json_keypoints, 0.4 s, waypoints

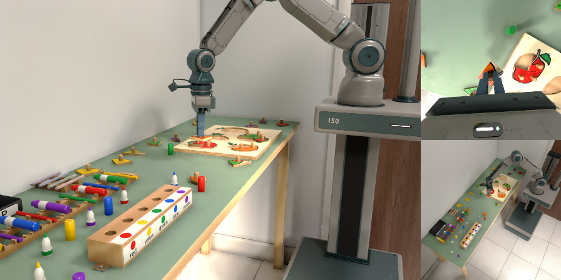R 372 -451 88, 0 -1 -100, -85 -53 0, 11. Base. Camera 1512 70 369, -89 -38 -24, -39 92 1
{"arm": {"points": [372.0, -449.9, 208.1, 385.5, -442.6, 88.1, 359.2, -458.9, 88.1]}, "base": [0.0, 0.0, 0.000]}

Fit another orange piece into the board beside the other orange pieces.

{"arm": {"points": [287.5, -407.3, 207.5, 291.9, -399.2, 87.4, 283.3, -417.3, 87.6]}, "base": [0.1, 0.0, 0.000]}
